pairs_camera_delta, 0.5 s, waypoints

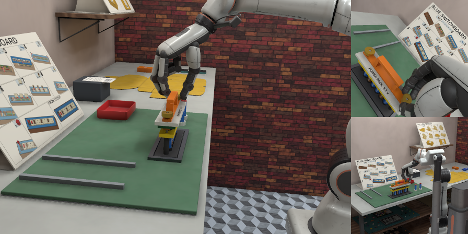R 2 -66 991, -4 95 32, -97 4 -24, 17, tips 23 48 176, 34 87 178, 8 85 177, -14 58 81, -31 59 73. Base. Camera 368, 4 -95 -30

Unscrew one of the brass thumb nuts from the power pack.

position x=-1 y=+0 z=-1 rotation rx=-0.2 ry=-10.0 rz=-3.1 grip=-14 thumb thumb_x=-3 thumb_y=+24 thumb_z=-8 index index_x=-2 index_y=-14 index_z=-5 middle middle_x=+0 middle_y=-8 middle_z=-3 ring ring_x=+0 ring_y=+3 ring_z=-2 little little_x=+1 little_y=+0 little_z=+0 | base forward=+0 left=+0 turn_left=+0.0
